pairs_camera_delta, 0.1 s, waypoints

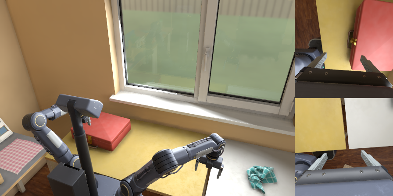R 324 403 1316, -7 83 55, 92 27 -29, 110. L -430 212 1643, 6 82 58, 42 -54 73, 110. Base. Camera 1245, -3 -85 -52

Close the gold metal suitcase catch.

done
